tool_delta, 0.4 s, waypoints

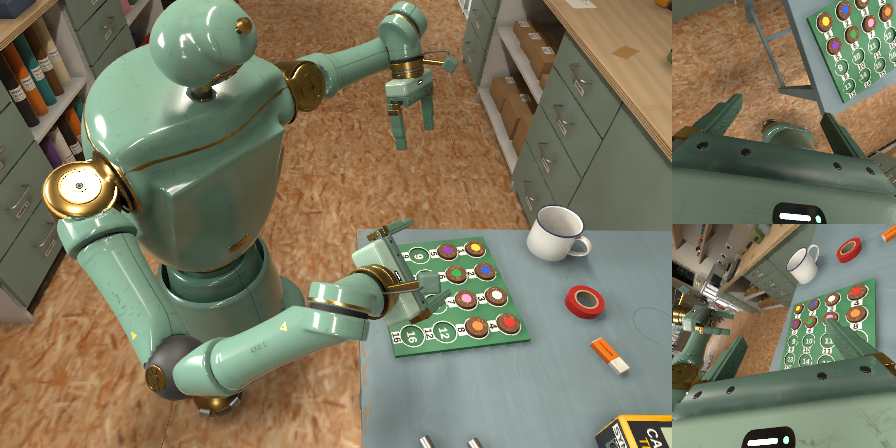R 132 537 431, 62 38 68, 45 53 -71, 110. L 167 557 786, 20 92 -32, -60 -15 -79, 110. Camera 709, 0 73 69, 100 0 0

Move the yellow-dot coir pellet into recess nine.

R506494656469481490500 L500500500500500500500
